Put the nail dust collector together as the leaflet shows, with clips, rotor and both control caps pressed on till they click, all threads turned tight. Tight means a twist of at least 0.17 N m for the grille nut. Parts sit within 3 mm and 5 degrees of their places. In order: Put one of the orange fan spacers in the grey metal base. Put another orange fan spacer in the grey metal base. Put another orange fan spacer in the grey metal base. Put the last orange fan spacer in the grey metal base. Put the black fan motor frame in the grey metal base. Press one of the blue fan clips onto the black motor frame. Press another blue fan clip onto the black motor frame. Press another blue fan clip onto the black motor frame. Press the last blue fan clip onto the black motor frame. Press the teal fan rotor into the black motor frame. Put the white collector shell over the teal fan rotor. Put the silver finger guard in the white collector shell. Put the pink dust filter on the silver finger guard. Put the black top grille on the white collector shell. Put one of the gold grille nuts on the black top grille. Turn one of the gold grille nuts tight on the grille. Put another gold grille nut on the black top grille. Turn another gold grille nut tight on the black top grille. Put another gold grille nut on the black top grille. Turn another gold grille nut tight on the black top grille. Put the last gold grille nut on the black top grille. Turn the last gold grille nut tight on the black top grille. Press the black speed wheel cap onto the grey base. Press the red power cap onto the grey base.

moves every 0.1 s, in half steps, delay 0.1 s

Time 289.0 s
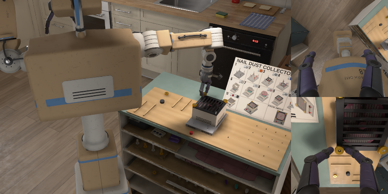C534 R576754632500600499452499412030t500476646i500523646e569653588 L400647607500600500597500522126t500575646i500426647e361581563

R498496498500388500500
R498496498500388502500
R498496498500386502500
R498496498502386500500t500502500i500498500
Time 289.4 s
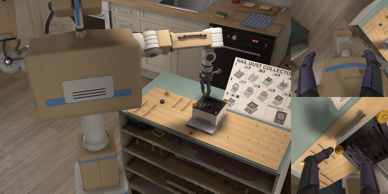C534 R576754632500600499535499406030t500476646i500523646e569653588 L400647607500600500597500522126t500575646i500426647e361581563

R498498496502390500500t500507498i500491498
R498498496500412500500t500505500i500496501
R498498496500458500500t500504501i500497501
R500496496500490500500t500501500i500499500
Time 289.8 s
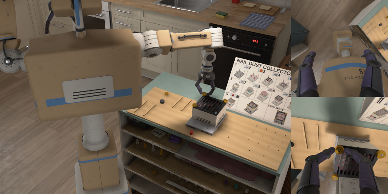C534 R576754632500600499591500459021t500481645i500518646e569653588 L400647607500600500597500522126t500575646i500426647e361581563

R500496496t500506497i500490496
Rt500512495i500482493
Rt500514494i500481492
R498496496500526500500t500515494i500481492
